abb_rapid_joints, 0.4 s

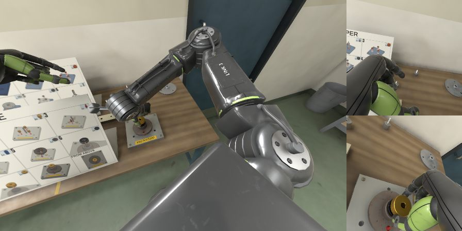R joints 104 29 -109 123 66 -98 132, 427 -130 998, 0 0 -100, 78 -62 0, 20, tips 16 22 124, 15 71 125, 7 45 63, -10 42 56, -22 41 51. L joints 91 39 -64 105 75 -63 85, 523 15 1236, 0 -73 -68, -100 -1 0, 40, tips 15 -9 124, 15 -85 125, 6 -43 74, -10 -40 66, -22 -39 59. Torso joints 458. Base. Head -39 51. Camera 84 -48 1421, 49 -40 -78, -63 -78 0
T_ROB_R: MoveAbsJ [104.0,29.3,-109.4,123.4,65.7,-97.8,132.5], vmax, fine, tool0;
T_ROB_R: g_MoveTo 20.4;
T_ROB_R: Set_thumb [16.0,22.5,124.4];
T_ROB_R: Set_index [15.2,71.1,125.2];
T_ROB_R: Set_middle [6.6,44.7,63.1];
T_ROB_R: Set_ring [-9.9,41.9,56.2];
T_ROB_R: Set_little [-21.7,41.5,51.3];
T_ROB_L: MoveAbsJ [91.1,38.7,-63.7,104.9,75.4,-63.4,85.3], vmax, fine, tool0;
T_ROB_L: g_MoveTo 39.9;
T_ROB_L: Set_thumb [15.3,-9.1,124.3];
T_ROB_L: Set_index [15.0,-84.7,125.2];
T_ROB_L: Set_middle [6.3,-43.2,73.9];
T_ROB_L: Set_ring [-10.3,-40.3,66.0];
T_ROB_L: Set_little [-21.6,-39.5,59.5];
Set_torso [458.0];
Set_base [0.0,0.0,0.0];
Set_head [-38.8,50.8];

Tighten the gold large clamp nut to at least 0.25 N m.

T_ROB_R: MoveAbsJ [105.8,39.7,-112.0,130.3,54.8,-81.1,106.2], vmax, fine, tool0;
T_ROB_R: g_MoveTo 26.1;
T_ROB_R: Set_thumb [15.3,17.4,124.5];
T_ROB_R: Set_index [14.6,76.2,125.5];
T_ROB_R: Set_middle [6.6,44.3,63.2];
T_ROB_R: Set_little [-21.2,41.1,51.6];
T_ROB_L: MoveAbsJ [91.2,38.6,-63.7,104.8,75.5,-63.4,85.3], vmax, fine, tool0;
T_ROB_L: Set_thumb [15.3,-9.7,124.1];
T_ROB_L: Set_middle [6.4,-43.9,73.4];
T_ROB_L: Set_ring [-10.3,-40.2,65.9];
T_ROB_L: Set_little [-20.9,-39.6,58.9];
Set_base [-0.1,0.0,0.0];
Set_head [-38.6,50.8];
